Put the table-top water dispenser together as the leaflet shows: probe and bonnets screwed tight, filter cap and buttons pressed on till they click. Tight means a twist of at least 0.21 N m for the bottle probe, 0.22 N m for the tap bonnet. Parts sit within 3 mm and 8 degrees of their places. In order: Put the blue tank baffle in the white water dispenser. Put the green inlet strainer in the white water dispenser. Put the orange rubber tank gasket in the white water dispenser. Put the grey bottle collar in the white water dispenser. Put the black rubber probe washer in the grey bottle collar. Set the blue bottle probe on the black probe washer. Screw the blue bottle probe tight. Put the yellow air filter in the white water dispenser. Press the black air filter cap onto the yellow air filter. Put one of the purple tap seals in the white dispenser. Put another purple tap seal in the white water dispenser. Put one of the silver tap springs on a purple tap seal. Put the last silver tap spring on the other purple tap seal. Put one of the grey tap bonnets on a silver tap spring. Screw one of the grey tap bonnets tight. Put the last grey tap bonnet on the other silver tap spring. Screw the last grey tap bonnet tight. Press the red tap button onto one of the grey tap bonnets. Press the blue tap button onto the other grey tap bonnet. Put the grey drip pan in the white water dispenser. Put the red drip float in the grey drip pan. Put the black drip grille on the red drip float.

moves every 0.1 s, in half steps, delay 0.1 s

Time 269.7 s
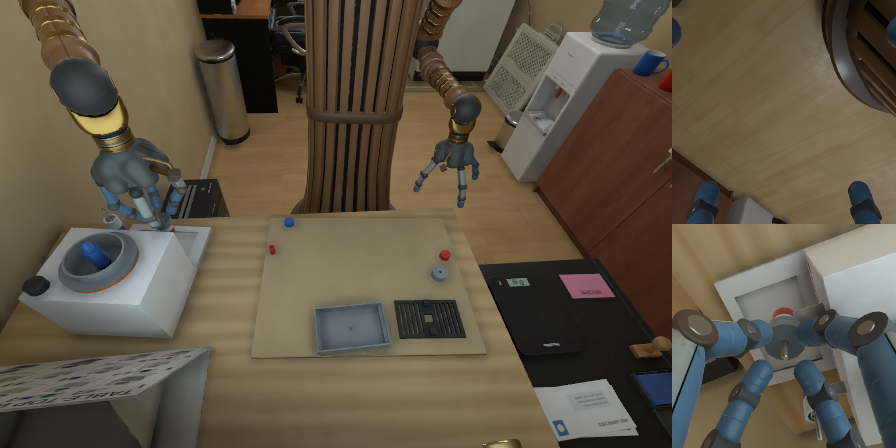C549 R405633369500600500413500451033t500474679i527500679m500527679r473500679e357533456 L606686462511599500403510478196t500610679i610500679m500390679r390500679e584610564

R502498502500408500500e502480490
R502498502502408500500
R502498502502408500500
R502498502500408500500e500484496
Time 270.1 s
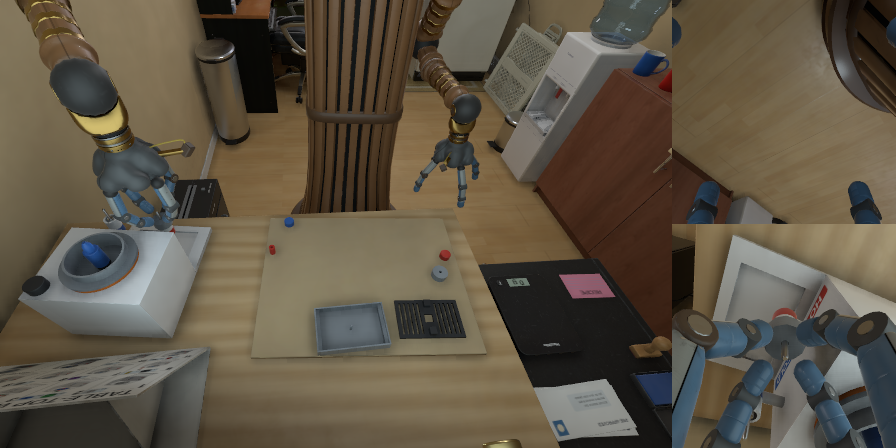C549 R406633369500600500467500406033t500474679i527500679m500527679r473500679e357529455 L606686462511599500403510478196t500610679i610500679m500390679r390500679e584609564

R500498502500410500500
R502498502500410500500e502484492
R502496502500408500500
R502496502500408500500
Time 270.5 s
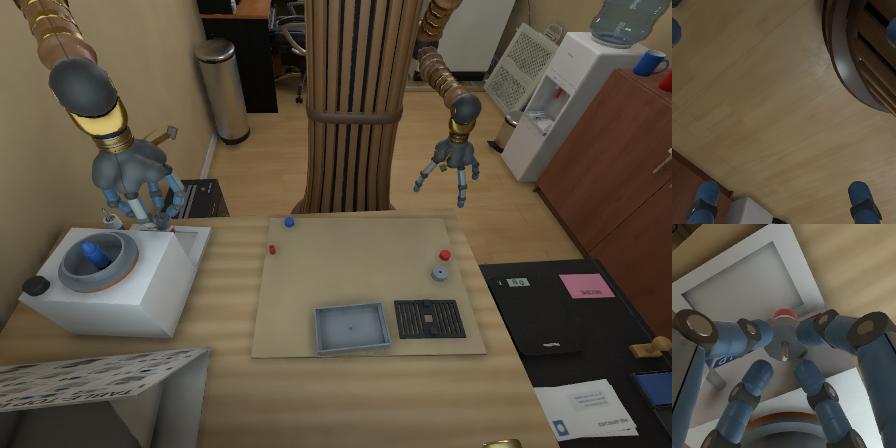C549 R405633369500600500536500407033t500474679i527500679m500527679r473500679e358526454 L606686462511599500403510478196t500610679i610500679m500390679r390500679e584610564

R502498502500408500500e502488494
R502498502500408500500
R502498502500408500500e502488494
R502498502500408500500
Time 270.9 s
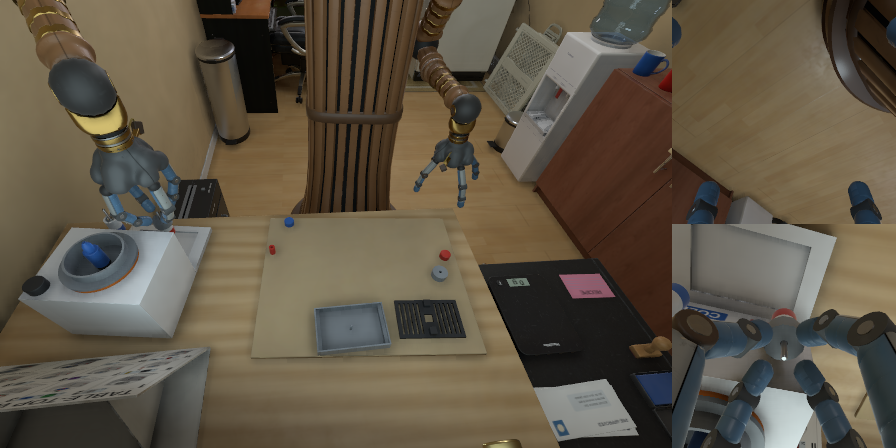C549 R405633369500600500589500454033t500474679i527500679m500527679r473500679e358523453 L606686462511599500403510478196t500610679i610500679m500390679r390500679e584610564

R502498502500408500500e502486494
R502498502500408500500
R502496502500408500500
R502498502498410500500e502490496
